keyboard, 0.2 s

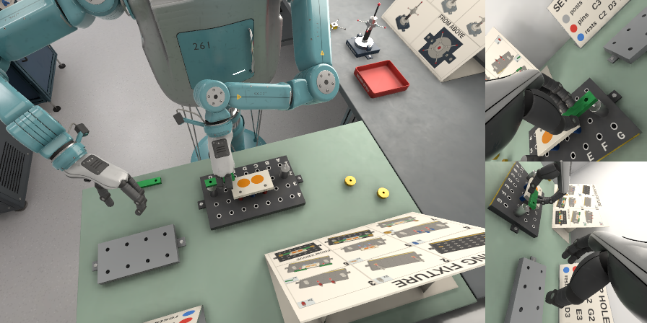R -291 556 219, 4 92 -38, 96 -14 -24, 66, tips 15 6 124, 24 87 126, 7 87 125. L -76 623 314, 0 100 0, -25 0 97, 15, tips 15 -31 124, 24 -61 125, 6 -60 125. Base. Camera 719, -4 86 50, 100 4 0

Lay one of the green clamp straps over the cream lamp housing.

L> f4 x14
